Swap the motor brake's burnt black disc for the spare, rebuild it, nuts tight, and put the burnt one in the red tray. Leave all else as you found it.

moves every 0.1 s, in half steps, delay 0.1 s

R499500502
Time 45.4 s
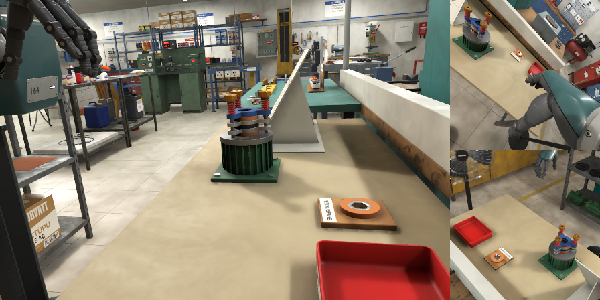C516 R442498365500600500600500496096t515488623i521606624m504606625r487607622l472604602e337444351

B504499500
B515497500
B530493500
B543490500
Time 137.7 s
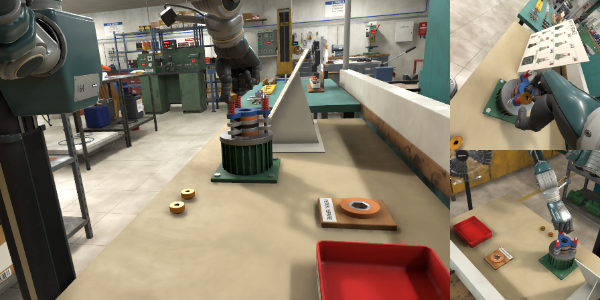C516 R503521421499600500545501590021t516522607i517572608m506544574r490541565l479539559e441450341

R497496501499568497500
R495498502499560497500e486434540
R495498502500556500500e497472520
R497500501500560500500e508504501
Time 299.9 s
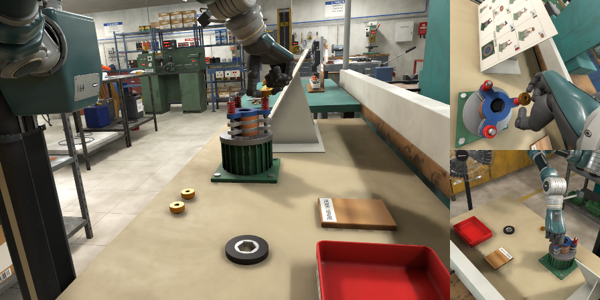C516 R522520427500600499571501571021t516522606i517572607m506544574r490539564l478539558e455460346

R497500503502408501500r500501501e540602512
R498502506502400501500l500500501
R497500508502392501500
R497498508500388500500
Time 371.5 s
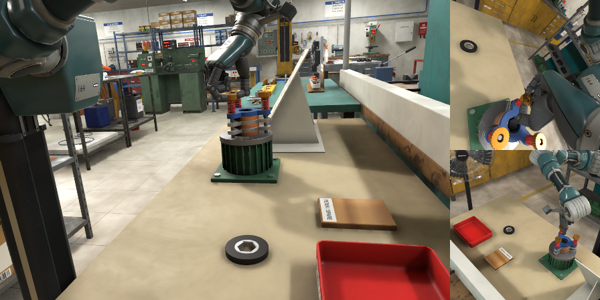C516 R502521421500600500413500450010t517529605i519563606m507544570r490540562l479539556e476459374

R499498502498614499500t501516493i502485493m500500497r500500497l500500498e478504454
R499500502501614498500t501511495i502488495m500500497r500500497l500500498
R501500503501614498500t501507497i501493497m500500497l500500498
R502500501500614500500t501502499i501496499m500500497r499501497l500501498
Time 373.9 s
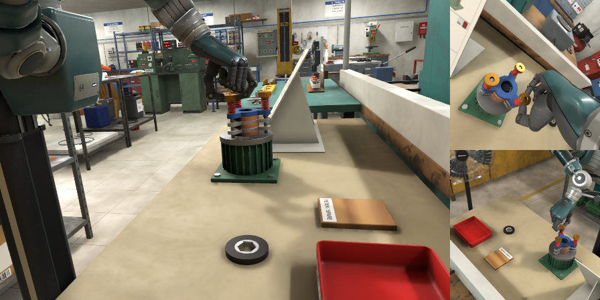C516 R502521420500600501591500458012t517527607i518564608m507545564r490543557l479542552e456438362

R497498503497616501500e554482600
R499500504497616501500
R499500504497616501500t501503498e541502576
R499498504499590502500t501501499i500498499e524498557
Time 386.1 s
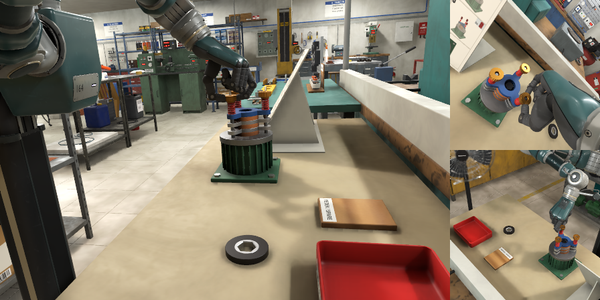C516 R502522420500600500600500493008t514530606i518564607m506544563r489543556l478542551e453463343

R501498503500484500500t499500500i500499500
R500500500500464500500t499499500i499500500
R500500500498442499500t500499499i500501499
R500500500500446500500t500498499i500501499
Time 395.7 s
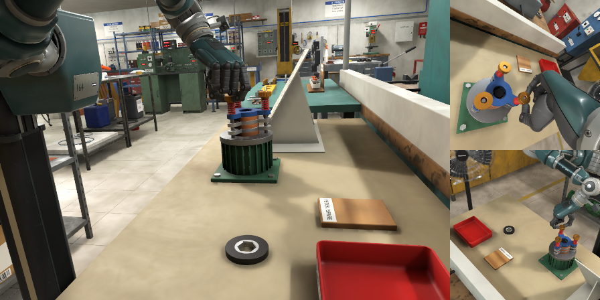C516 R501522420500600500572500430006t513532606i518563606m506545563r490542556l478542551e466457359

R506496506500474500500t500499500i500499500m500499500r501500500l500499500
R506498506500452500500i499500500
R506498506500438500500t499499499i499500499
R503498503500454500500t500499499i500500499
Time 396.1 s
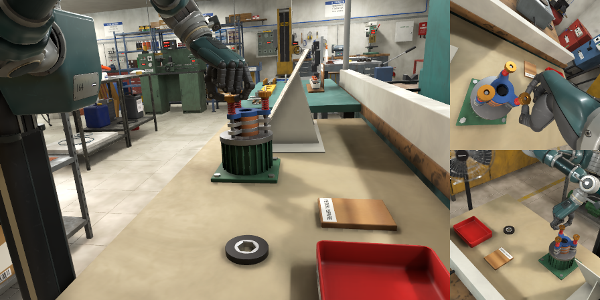C516 R502521420500600500589500454010t512529607i517566608m506544563r491542556l478541551e462459352

R502498501500480500500t500498499i500500499
Rt501493500i499506499m500500505r499500503l501500501
Rt503492501i499507500m500500507r499499504l501498505
Rt504494500i499505501m500501507l500499504
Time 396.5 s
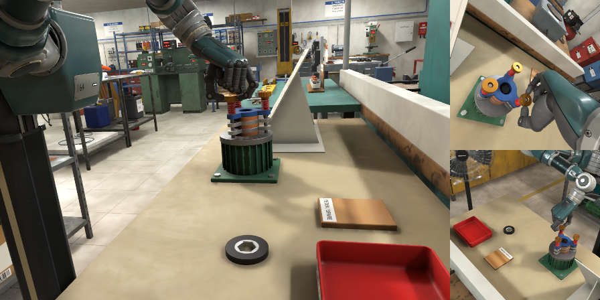C516 R503521420500600500593500462019t514522607i517571607m506543567r490541559l479540553e460460350

Rt503499500i500501501m500500506r500499506l500499503
Rt502504499i500498500m500500505r500499506l501499505
R497500503i501497499r500500504
Rt501514496i502487495m500500499r500501500l501500501
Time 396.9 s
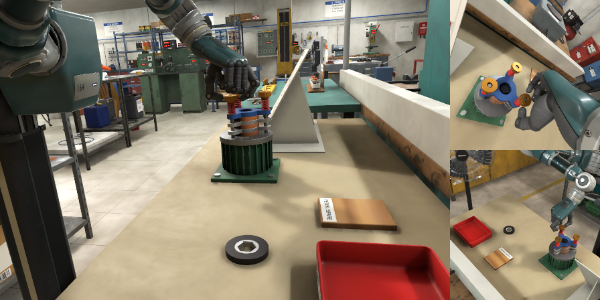C516 R503521420500600500593500462018t517523606i517570607m506544574r490540566l479539559e460460350

Rt500502500i500499500m500500501r500500501l500500501
R497498501t500508498i501492498m500500499r500500499l500501499
Rt501508497m500500497r500500497l500500497
Rt501511496i502490496l501500497
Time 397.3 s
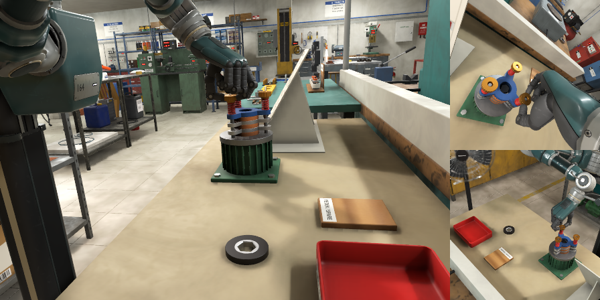C516 R502521420500600500593500462011t517528606i518565606m506544572r490540564l479539558e460460350

Rt502520490i504482490m500500497r500500497l501500498
Rt503526486i505477485m500500497r500500497l501501498
Rt503527485i505477484m500500497l500501498
R499500502500504500500t504531482i506473482m500500497r500500497l500500498
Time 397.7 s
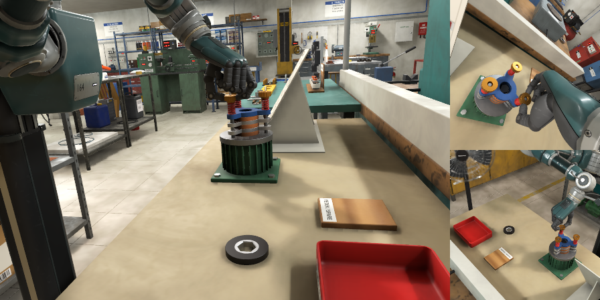C516 R502521420500600500593500462011t517528606i518565606m506544568r490540561l479540554e460460350

R499500502500520500500m500500497l500500498e511490517
R499500502498540499500i506472481m500500497r500501497l500501498
R499502502498552499500t505530481
R500502500500552500500m500501498l500501499
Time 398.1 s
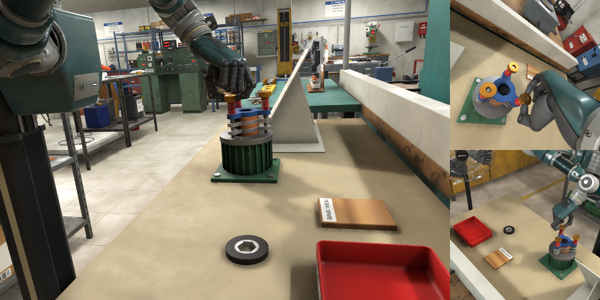C516 R502521421500600500582500442010t513529607i518566607m506544564r490541557l479541552e464458356

R500502500500534500500r500501499l500501499
R498502499498516499500
hold
Rt511530480r499501499
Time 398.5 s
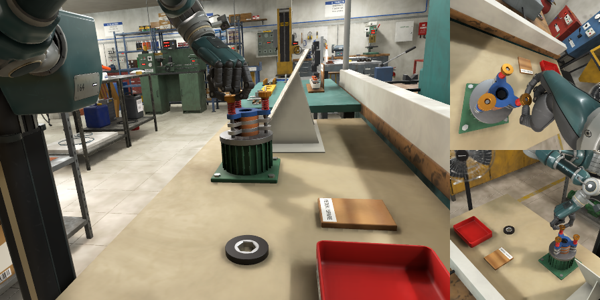C516 R502521421500600500573500431010t511529606i519565607m506545563r490542557l478542551e467458359

R498502499500506500500e499494502
R498502499500518500500e503482516
R500502500500530500500e507472528
R500502500499524502500
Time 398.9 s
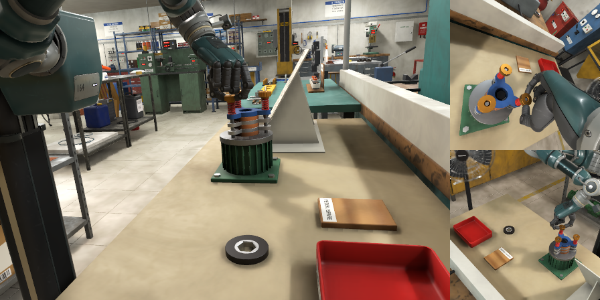C516 R502521421500600500566500425010t510530606i519565607m506545563r490543556l478542551e467454362

hold
Rt513530480
hold
R500500500500500500500t510524487i504478487
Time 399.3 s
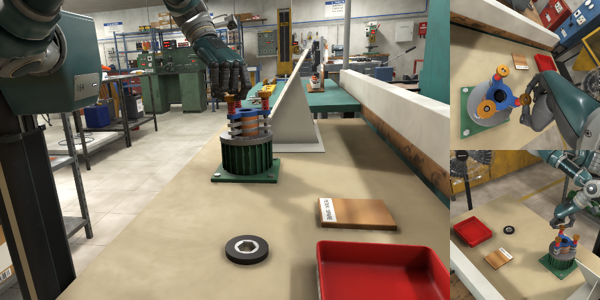C516 R502521420500600500562500422009t512530606i519565607m506545563r490543556l478542551e467453363

R500500500500484500500t503509497i501491497
R501500498500468500500t499500500i500501500
R499500497502466501500t499499500
R501502498501474503500t498498499i500502500
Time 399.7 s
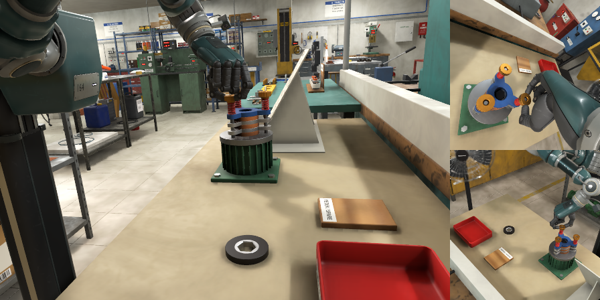C516 R502521420500600500575500434012t511528607i518566607m506545563r490543556l478542551e465454359

R500502500t499498499i500502500
R499500502500496500500t500494500i500506500m500500502r500499501l500499501
Rt503493499i499506500m500499506r501497503
Rt506494499m500498507r500498506l501498505
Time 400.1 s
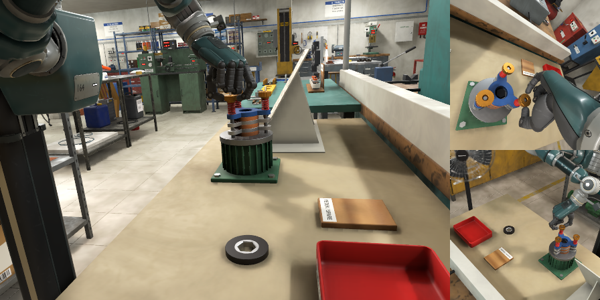C516 R502521420500600500579500438020t511522607i518571607m506544566r490541557l478541552e464455357

R497494503t505498500m500499507l501499504
R497472503m500500505r500500503e489482500
R498448506500498500500m500501504r500500505l500499505
R503446527500484500500t501501500i500497500r500500504l500499504
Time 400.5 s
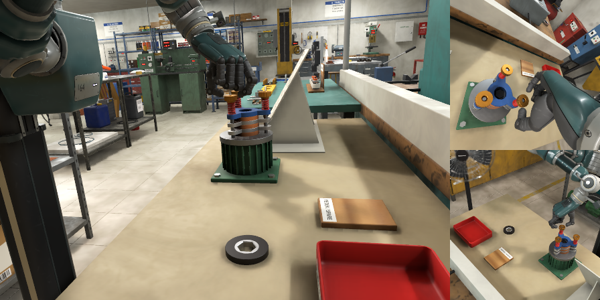C516 R502516420500600500579500439023t516520607i517573607m506543573r490540563l479539557e462452357

R509464546500464500500t500506499i500494499m500500498r500501500l500500501
R513484553500432500500t500501500i499500501m500500501r500500501l501500501
R510496548500404500500m500500501r500500501e477526458
R505502534500388500500e463540436
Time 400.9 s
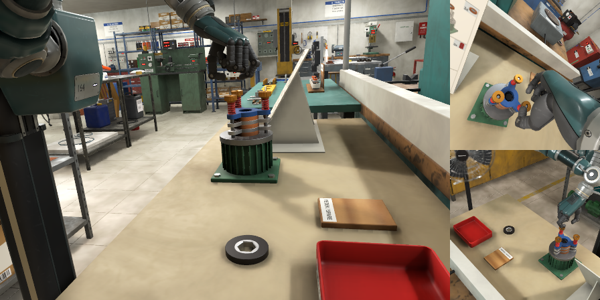C516 R505512430499600500598501478020t516522606i517571608m506543574r490540566l479539560e460453355

R502502524503386499500e458550432
R502504518503392499500e462552440
R503504516503398499500
R503504516503404499500
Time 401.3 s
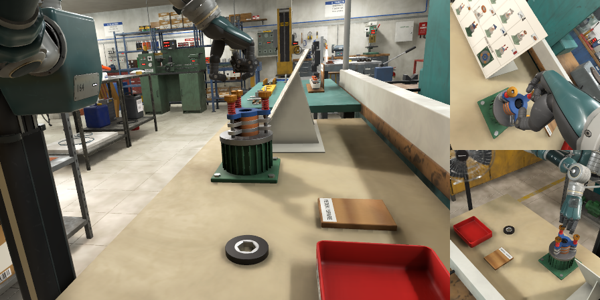C516 R505512434500600499585501553021t516521606i517572608m506544575r490540566l479539560e454462344

R501504515502406501500
R501504515502406501500e523568500
R501504515502402501500e540592512
R502506513502398501500
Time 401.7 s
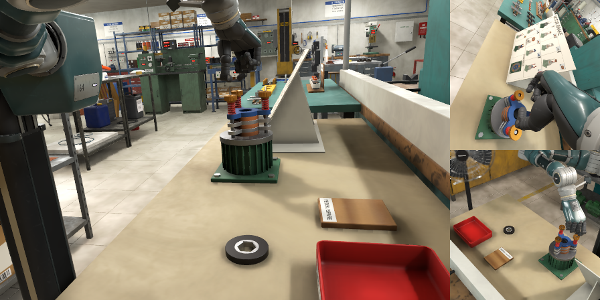C516 R506513436500600499533501594021t516521606i517572608m506544575r490540566l479539560e459475344

R501506515502392501500
R500506519502388501500
R500514519502388501500
R500520517500394500500e563516586
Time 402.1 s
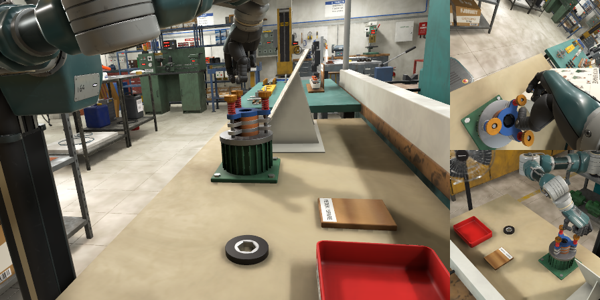C516 R507514439500600501457499590021t516521606i517572608m506544575r490540566l479539560e471484357

R500518511500428500500
R498510506
R498504499498494499500
R498502499
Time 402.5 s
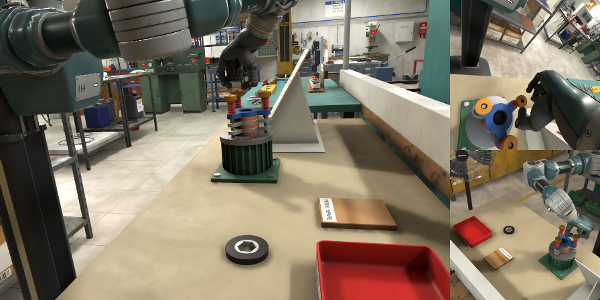C516 R507517440500600501431499572021t516521606i517572608m506544575r490540566l479539560e476485365

hold
R499500504
hold
hold
R497516503t500503500i500499500
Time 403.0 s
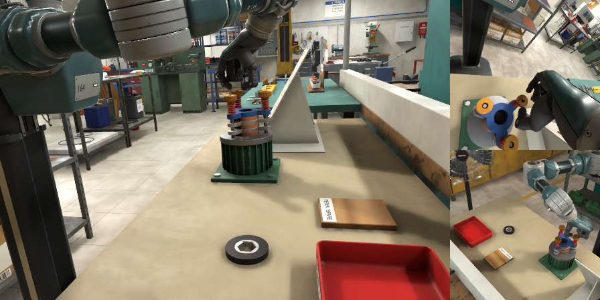C516 R507517440500600500431500572021t516521606i517572608m506544575r490540566l479539560e476485365

R499530504t501507498i501493497m500500498r500500499l500501499
R499526504t500502500i500497500m500500499r500500499l500501500
Rt501505500i501496500m500500501r501500500
Rt500499501i500496501m500500501r500500501
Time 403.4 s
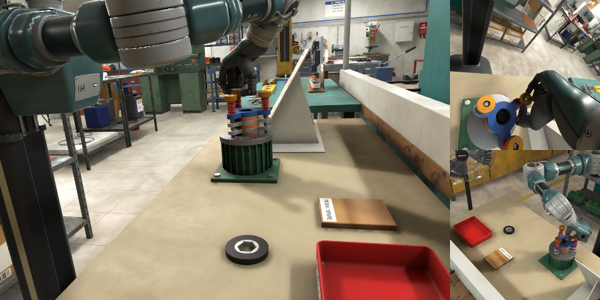C516 R507521441500600500431500572015t517526606i517568607m506544573r490540566l479539559e476487365

Rt500497500l500499500
Rt500500499i500498499
Rt501514495i502487493m500500498r500500498l500500498
Rt502524490i504480488m500500497r500500497l501500497
Rt502517493i503485491m500500497r500500497
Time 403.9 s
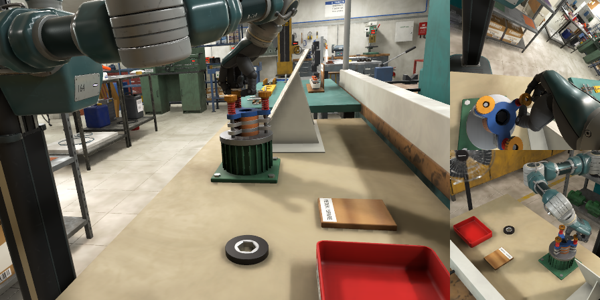C516 R507521441500600500431500572012t517527606i518564607m506544574r490540566l479539559e476487365

Rt502518493i503483492m500500497r500500497l501501497
R496498501500506500500t503519492i504482490m500500497r500500497l501500497
R496498501500538500500t503521490i504480489m500500497r500500497l500500498
R496500501498574499500t504524487i505477486m500500497r500500497l500500498e461494442
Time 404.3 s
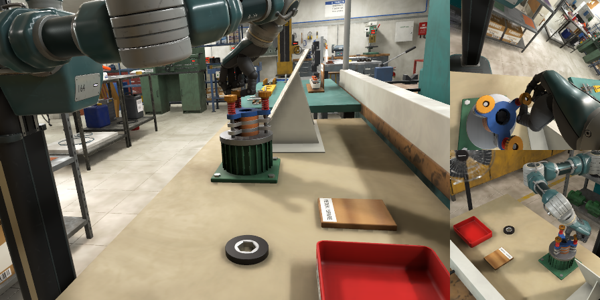C516 R507521441500600500434500575009t516529606i518563607m506544569r490540561l479539555e475487362

R496500501498594499500t505526485i506475484m500500497l500500498
R496500501501598498500t506528483i506473481m500500497r500501497l500501498
R497498501501600498500i506474482m500500497l500501498e449478441
R495498502501592498500t507527484
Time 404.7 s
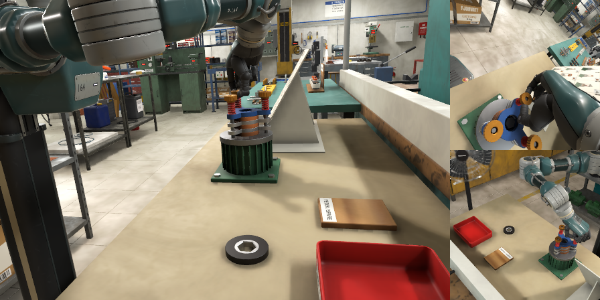C516 R507521440500600500493500600009t515530606i518564607m506544565r490540558l479540552e465484350

R496498505501560498500i506474483m500501498r499501499l500501499
Rt507526484i505475484
hold
R495498507500502500500t506525485i505476485r500501499
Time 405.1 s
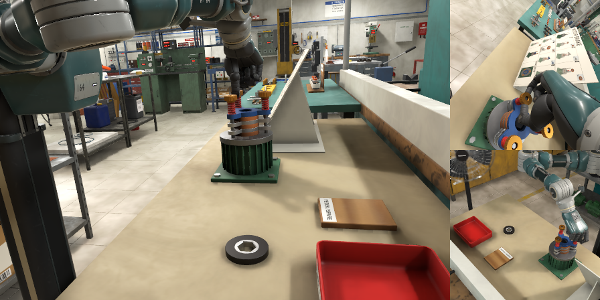C516 R507521440500600500528500596009t515530606i518564607m506545563r490541557l478541551e462481347

hold
Rt506524486i504477486r500502499
R496498505500506500500
R496500505500536500500t506523486e487482489
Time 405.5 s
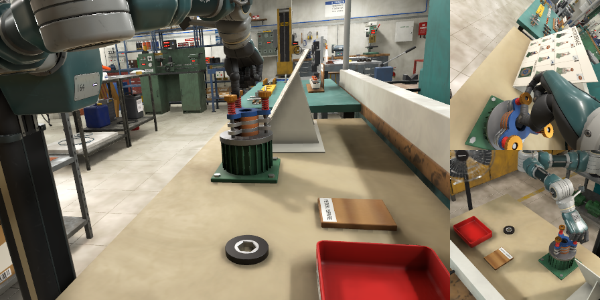C516 R507521440500600500529500596009t515530606i519564607m506545563r490543556l478541551e462481346

R497500503498570499500
R494498504498588499500
R496498505500592500500
R498498506501594498500
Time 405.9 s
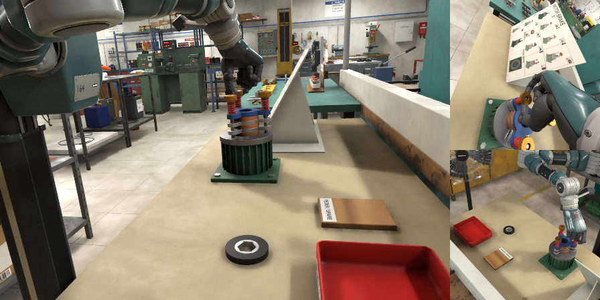C516 R507521440499600500569501572009t514530606i519564607m506545563r490543556l478541551e461475346

R497498508499596497500t508523487i504478487
R499498508499572497500
hold
R501498504498510499500
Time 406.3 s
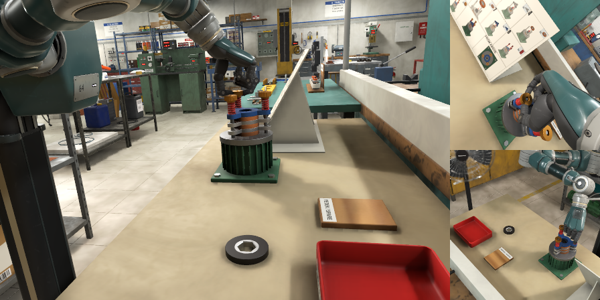C516 R507521440500600501597500525009t515530607i518564607m506545563r490543556l478541551e465472352

Ri505479488
Rt507522487
hold
R501498504500528500500t507523486i505478487e512484519
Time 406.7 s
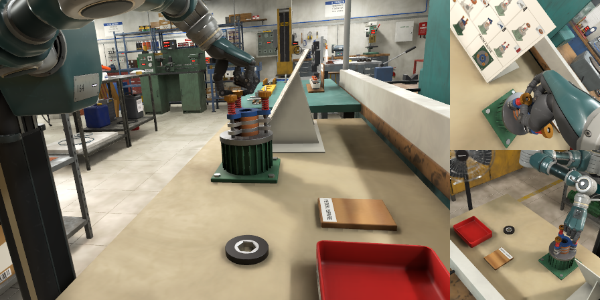C516 R507522440500600500597500524009t515529606i518564607m506545563r490543556l478541551e466472352

R499498502500566500500
R499498504498592499500
R499498504498600499500e551480584
R501498504498600499500e540454591
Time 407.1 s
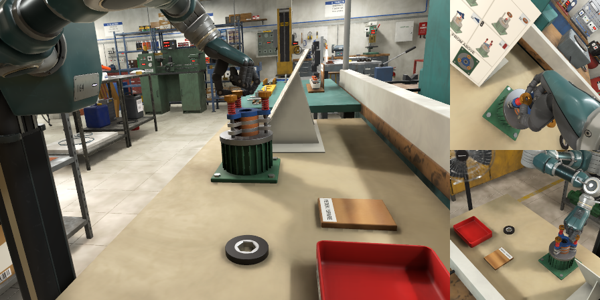C516 R506522439500600501598500478009t516529606i518564607m506545563r490543556l478541551e474467365

R501498504498598499500e524426593
R501496503498572499500e511436572
R502496501498536499500
hold
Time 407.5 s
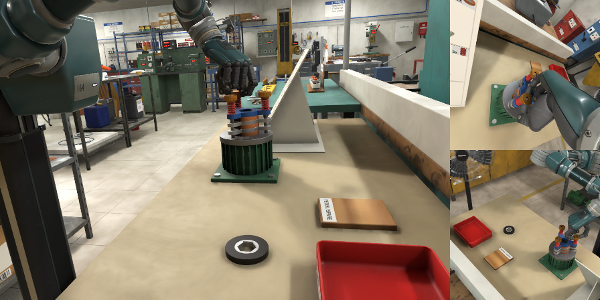C516 R506522440500600501571500430009t515530606i518564607m506545563r490543556l478541551e477456378

hold
R498498499500492500500t507521488i504480489
R497498497500476500500t503510495i501490496
R499496497500454500500t499500500i500499500
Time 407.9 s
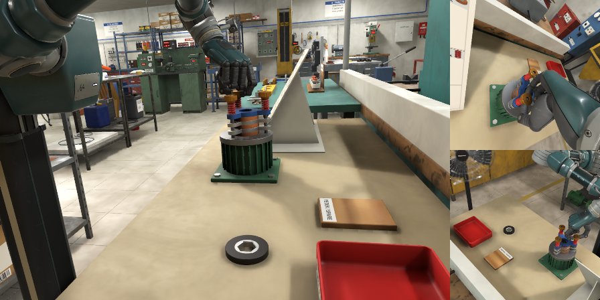C516 R506522440500600500573500432010t516529606i518564607m506545563r490543556l478541551e476457376

R499498497500440500500t499499500i500501500e475504451
R499498497500456500500t498498499
Rt498498499i500501499
Rt498497499i499503499
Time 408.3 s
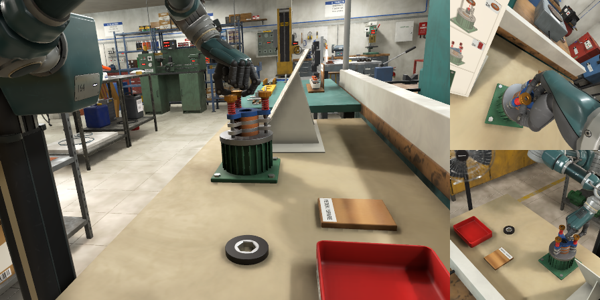C516 R506521439500600500591500458013t516527607i518566608m506545563r490543556l478541551e472457369

Rt500494500i499506500m500499505r500498503l500500503
Rm500498507r500499503l500499503
Rt502498500m500499508r500498506l501498506
Rt502503500i500498500m500500507r500498508l501498506
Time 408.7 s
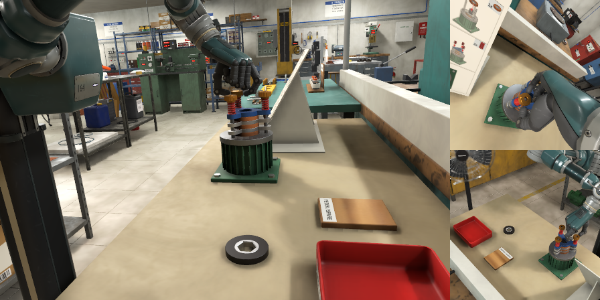C516 R506521439500600500591500459021t515521607i517571608m506543569r490542559l478541554e472457369

R499500504t501504499i500496499r500499506
R500500506t501511497i502489496m500501499r500500501l500501500
Rt500503500i500496500m500500501r500500501l500500501
Rt500497501m500500501
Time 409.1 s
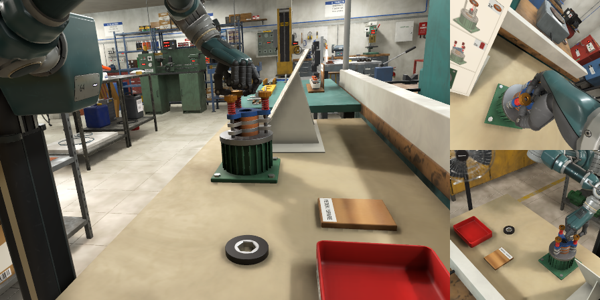C516 R506522439500600500591500459012t517527605i518565606m506544572r490540565l479540558e473457369

Rt501508498i501491497m499500500r500500499l501500500
Rt503521490i504480488m500500497r500500497l501500497
Rt504529485i506475482
Rm500500497r500500497l501500497
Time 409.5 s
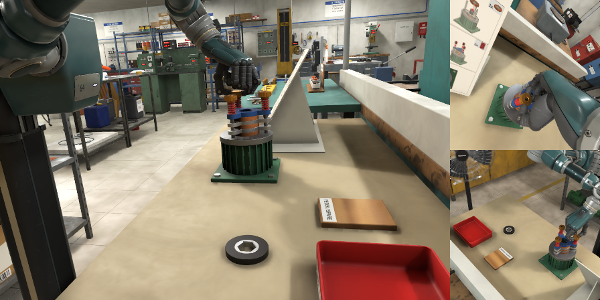C516 R506522439500600500591500459009t517529605i519563606m506543571r490540563l479539557e473457369

Rt505529484i505473482m500500497r500500497
R499496502500504500500m500500497l500500498
R499496502500522500500m500500497r500500497l500500498
R499498502498540499500t505528483i506472481m500500497l500500498
